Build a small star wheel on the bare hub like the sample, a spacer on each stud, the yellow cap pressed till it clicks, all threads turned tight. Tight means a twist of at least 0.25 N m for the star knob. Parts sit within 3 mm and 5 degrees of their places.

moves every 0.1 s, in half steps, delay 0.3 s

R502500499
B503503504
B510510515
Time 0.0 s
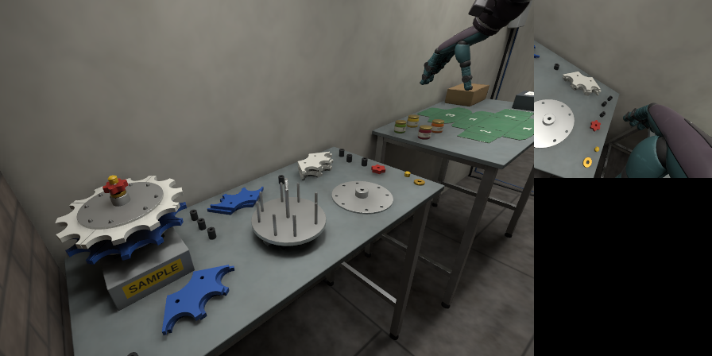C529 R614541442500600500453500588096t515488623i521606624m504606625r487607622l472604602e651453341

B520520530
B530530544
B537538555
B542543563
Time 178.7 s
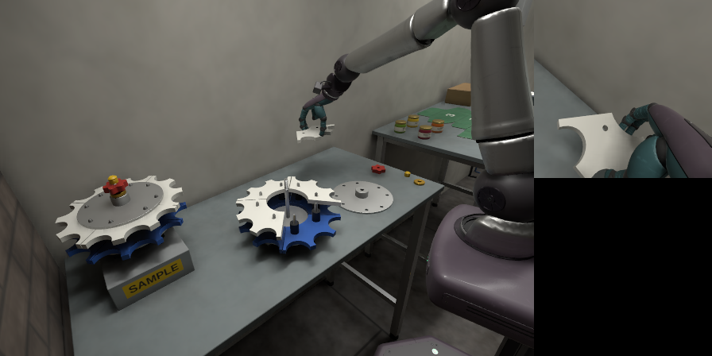C529 R534580482500600501433499574057t515511624i523583626m506583625r489542556l478541551e596495395

R477466362
R477468362498506501500
R477466362
R479466361500504500500
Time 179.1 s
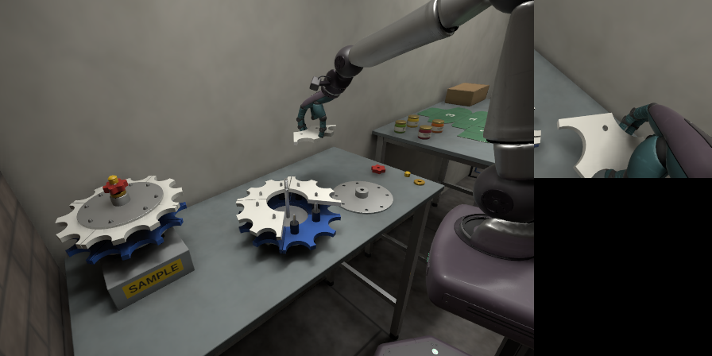C529 R530574460500600500435500576057t515511624i523583626m506583625r489542556l478541551e600489378

R479466361500504500500
R479470361500506500500t500527495
R477472362
R478488364499506498500
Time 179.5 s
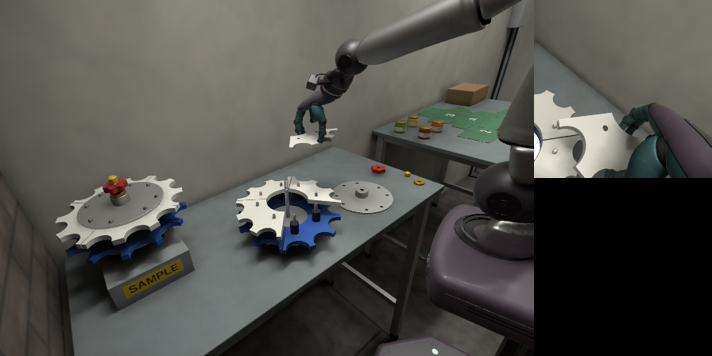C529 R526569438500600500437500577057t515511624i523583626m506583625r489542556l478541551e607487364

R477510367
R479540375498504501500
R481570387498504501500
R484594404
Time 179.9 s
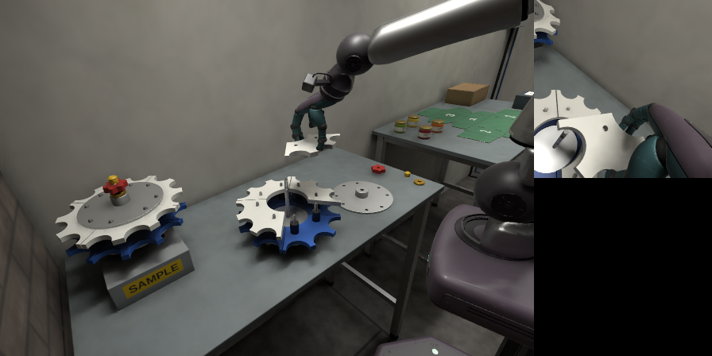C529 R522565416500600501439500579056t515511624i523583626m506583625r489542556l478541551e615488356

R486610421
R490610440
R494596455
R497570470
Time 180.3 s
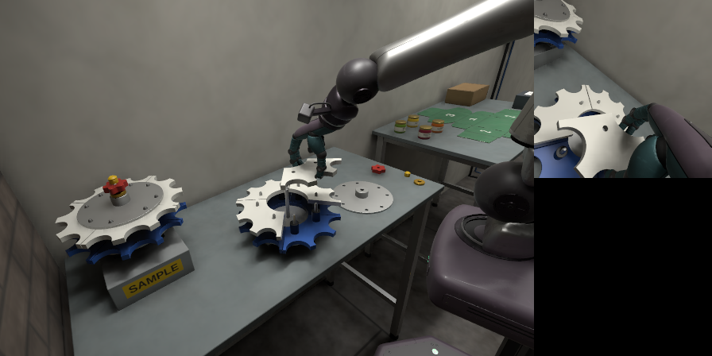C529 R519576398500600501441500581056t515511624i523583626m506583625r489542556l478541551e616488356

R500540484
hold
hold
hold
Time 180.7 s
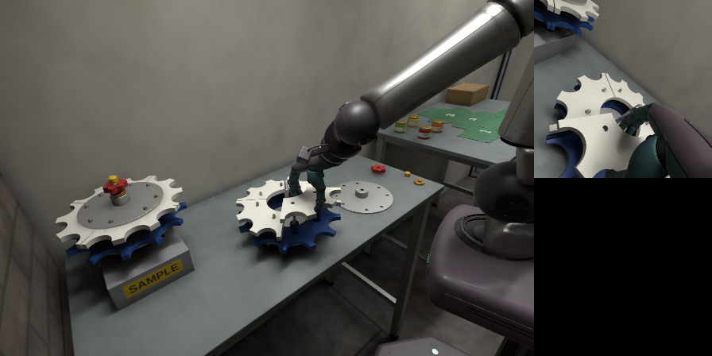C529 R517591391500600500441500581056t515511624i523583626m506583625r489542556l478541551e608487363

hold
hold
hold
R502498504
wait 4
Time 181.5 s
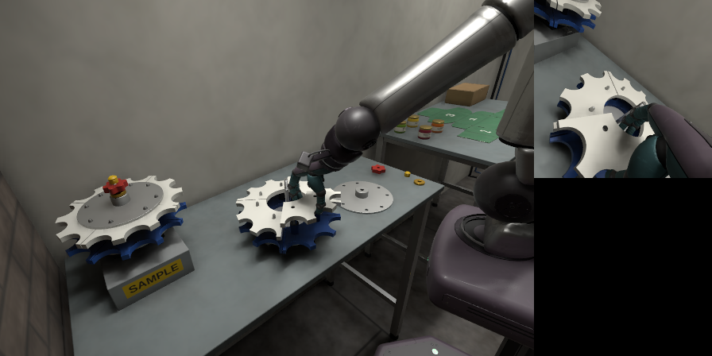C529 R517592390500600500441500581056t515511624i523583626m506583625r489542556l478541551e607487364

R504506498502502499500
R507512496504502498500
R506522494
R505528497
R504536500
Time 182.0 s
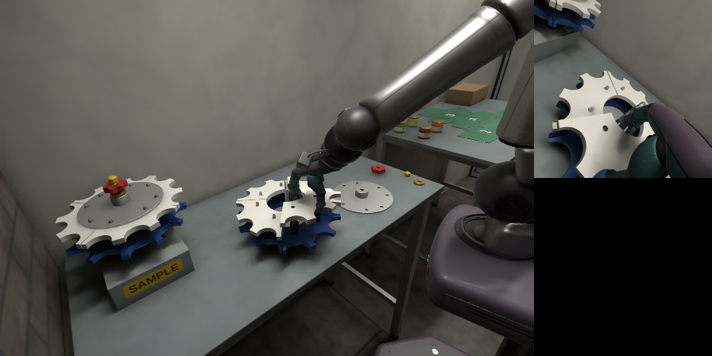C529 R517593390500600500441500581056t515511624i523583626m506583625r489542556l478541551e606487364

R503538501
R502530499
hold
hold
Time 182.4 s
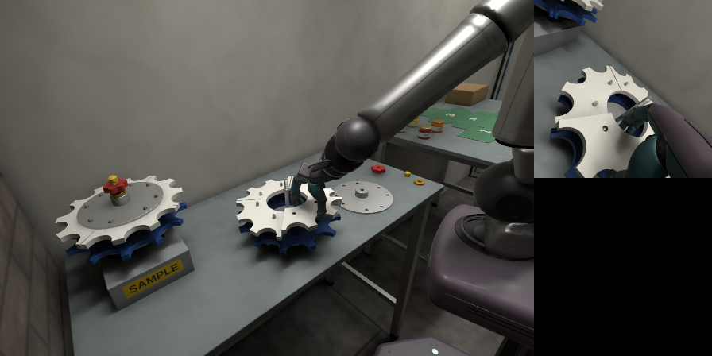C529 R518598390501600502441499581056t514511624i523583626m506583625r489542556l478541551e603488366

hold
hold
hold
hold
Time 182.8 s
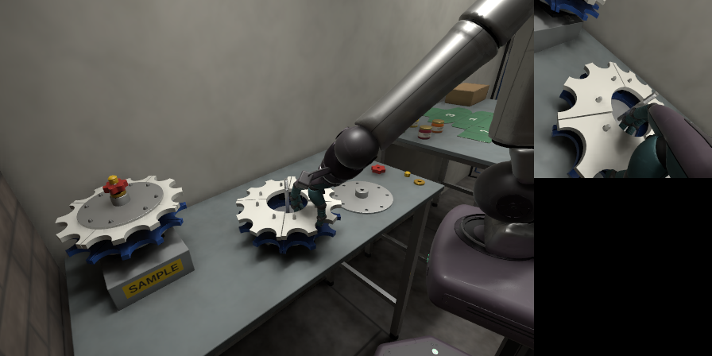C529 R518601390501600501442499581057t514511624i523583626m506583626r489542556l478541551e600488368

R503498501t501514499i500494500m500491499
R503496501t501500500i500499500m500499500
Rt500498500i500502500m500502500
Rt500496500i500504500m500504500
Rt500493500i500507500m500507500r500499502l500499502
R503494501i500506500r501497503l501497503
R503478501t500497500i500502500m500502500r500498506l501498505
R504454503500502500500t500506500i500495500m500493500r500499508l501499507
R512426509500510500500t500511500i500489500m500489500
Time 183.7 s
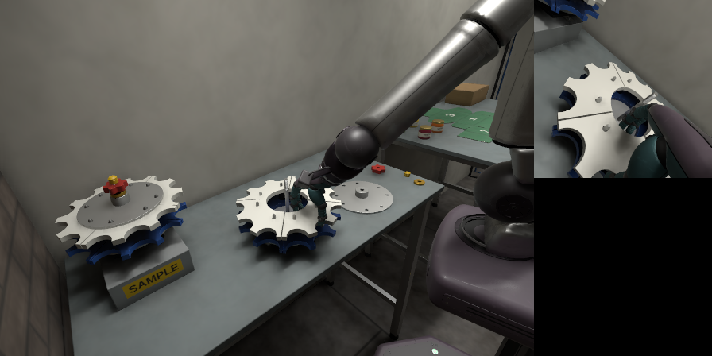C529 R518600390501600501441499581066t515507625i524588626m507587626r489542556l478541551e600488368

R523412521500518500500t500502500i500501500m500498500
R543436545500530500500t501507500i500498500m500497499l500501500
R563474568500538500500t500503500i500496500m500497500l501500500
R576506584498544501500t500503500i500497500l501500500
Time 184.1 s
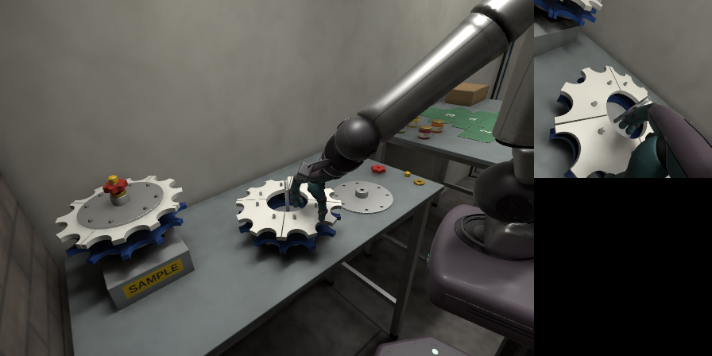C529 R518595390501600502443499582061t515509625i524585626m507584626r490540565l479539559e605487365

R581522590498546501500t500501500i500496500
R584526591500546500500t500506499m500497499
R585528593500546500500t501514498i500493499m500493498r500500497l500500498
R585528593500546500500t500503499i500498499m500498499r500501500l499500500
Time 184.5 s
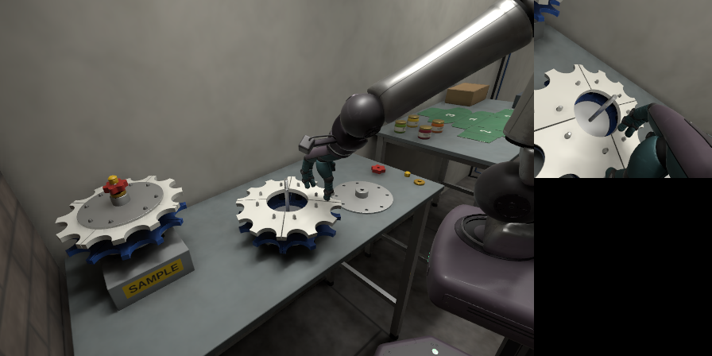C529 R526588399501600501459499591053t515513625i524582626m507580626r490540566l479539559e612487360

R585528593500548500500t500495501m500503501r500500501l500500501
R584528591500548500500i500502500
R584530591500548500500
R584532591500546500500
